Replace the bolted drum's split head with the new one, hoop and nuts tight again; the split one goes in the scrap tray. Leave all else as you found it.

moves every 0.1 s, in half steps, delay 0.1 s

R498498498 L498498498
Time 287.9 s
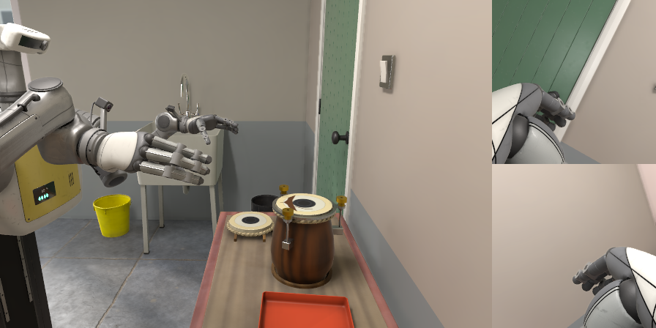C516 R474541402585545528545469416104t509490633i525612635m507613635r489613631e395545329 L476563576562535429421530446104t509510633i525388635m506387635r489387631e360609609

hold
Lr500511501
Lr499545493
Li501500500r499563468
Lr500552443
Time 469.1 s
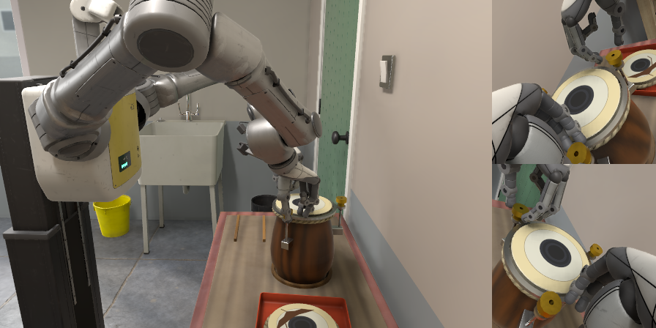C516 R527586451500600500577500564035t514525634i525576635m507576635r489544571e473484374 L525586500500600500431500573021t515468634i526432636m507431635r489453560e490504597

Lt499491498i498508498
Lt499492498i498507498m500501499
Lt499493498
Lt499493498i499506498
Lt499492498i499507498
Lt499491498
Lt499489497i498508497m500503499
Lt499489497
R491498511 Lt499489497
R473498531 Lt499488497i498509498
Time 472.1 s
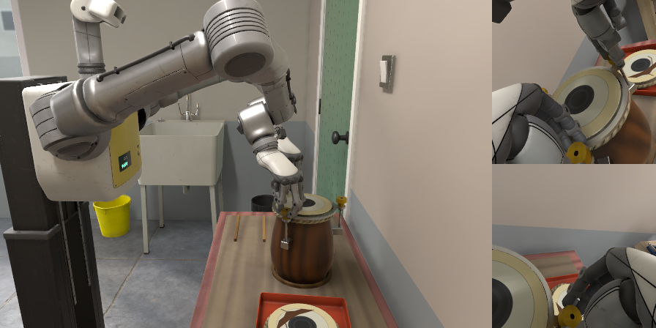C516 R522586458500600500557500418022t516532634i526570635m506571635r489545564e494489408 L525586500500600500431500573021t515468634i526432636m507431635r489453560e490504597

R498498498500532500500 Lt500491498m500502499
R498500498500546500500 Lt499491498i498508498
R498500498500532500500 Lt499491498
Lt500491497
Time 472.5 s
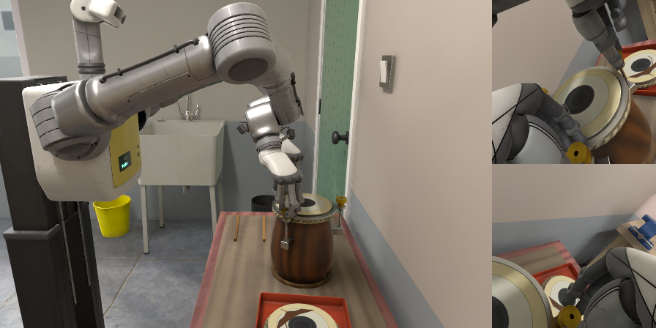C516 R522586457500600500536500407022t515532634i526570635m506570635r489545564e495492411 L525586500500600500431500573021t515468634i526432636m507431635r489453560e490504597

Lt499491497
Lt499491498
R498498500 Lt499490498i498509497m500503499
Lt500488497i498511497m500504499
R498498498 Lt500488497i498510497
Ri498496499m501499500 Lt499489497i499509497m500503499
Lt499490497m500502499
Lt499491498i499508497
Lt499491498
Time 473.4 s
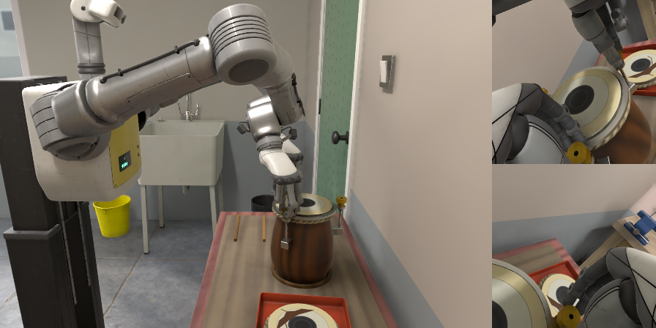C516 R522586457500600500535500406022t515531634i525570635m507570636r489545564e495492411 L525586500500600500431500573021t515468634i526432635m507430635r489453560e490504597

Rt501506499 Lt499490497i498509497m500503499
R500498498500506500500t502517495i499491497m499493497r500500501 Lt499489497
R500498498500516500500t504531488i498484495m499486494 Lt499489497
R498498498500546500500t505540481i497480492m499483492r500501499 Lt499488497i498510497m500504499
R498498498500582500500t505540482r500501497 Lt499488497
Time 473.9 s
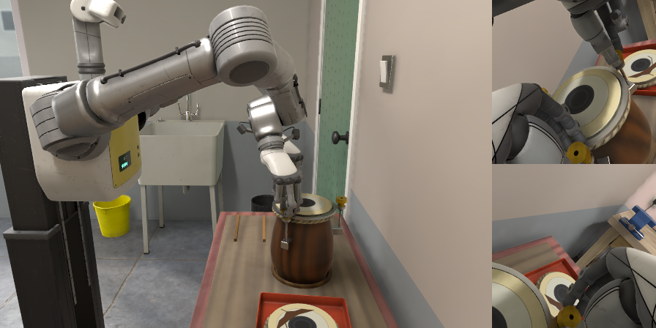C516 R522586457500600500520500402019t516533634i526568635m507568635r489545564e496494412 L525586500500600500431500573021t516468634i526432635m507430635r489453560e490504597

R500498498500604500500t505540481i497480492m499484493e516538516 Lt499488497
R500498498500610500500t505539482r500501498 Lt499489497
R498498498500580500500t505537483i497482493 Lt499489497m500503499
R500498496500536500500t504535485i496483494m499485494 Lt499490497
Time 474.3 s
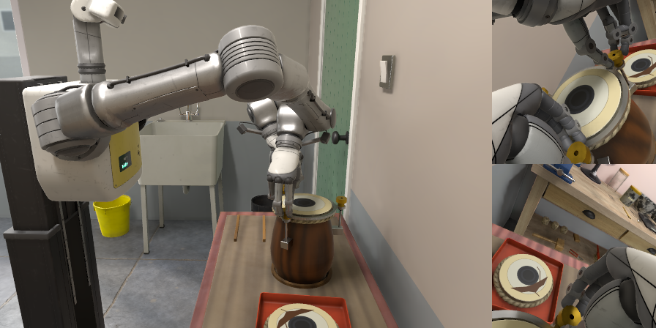C516 R523586457500600500453500412018t516533634i527567634m507568635r489546561e499501414 L526586500500600500431500573021t515468634i526432635m507431635r489453560e490504597

R498498496t504533486i496485494m499486494r500500499 Lt499490497
Rt504532487i496486495m500487495 Lt499489497
Rt503530488i496487495m500488495 Lt499489497
R498498498500526500500t503529489 Lt499488497m500504498
R498498498500558500500t503528490i496488496 Lt499488497
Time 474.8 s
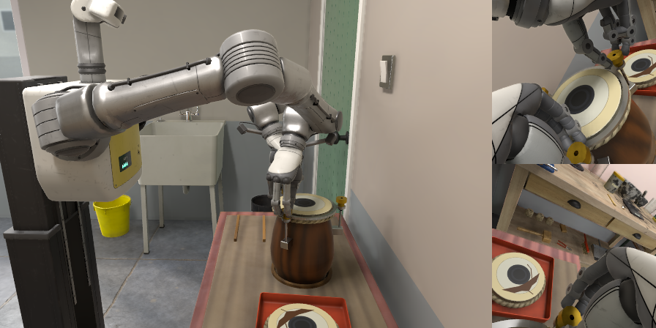C516 R523586457500600500448500414019t516533634i527567635m508569635r489546560e499502413 L526586500500600500431500573021t516468634i526432635m507431635r489453560e490504597

R500498496500554500500t503528490m499488496 Lt499488497
R498498498t503527489i497489496m499486494 Lt499488497
Rt503527489m499485494 Lt500487496m500503499
R496498502500502500500t503528489m498484494 Lt500487496
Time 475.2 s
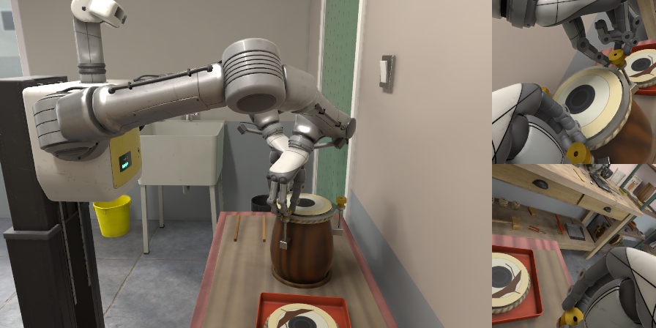C516 R523586457500600500427500432018t516534634i525565634m508571636r489546560e499504411 L526586500500600500431500573021t515468634i526432635m507431634r489453560e490504598

R496498500t504530488i498489496m498483493 Lt500487497
Rt503527489i498490496m499484494 Lt500487497
R496498500502500500500t501513497i499496499m500493498 Lt500487497
R496498500502496500500t500499500i500501500m501500500 Lt500487497
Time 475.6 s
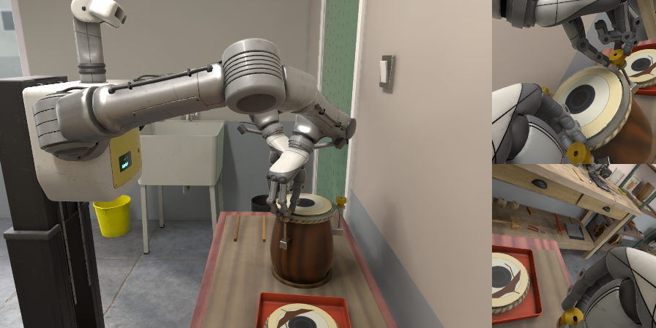C516 R523586457500600500427500432018t516534634i525565634m508571636r489546560e499504411 L526586500500600500431500573021t515468634i526432635m507431634r489453560e490504598

R496498500500494500500m500501500 Lt499488497
R496498502500494500500i500501500 Lt499489497
R496498500500492500500t500500499i500501500m500501500 Lt499490497i498509497m500503499
R496498500500488500500t500499500i500502500m500502500 Lt499490497
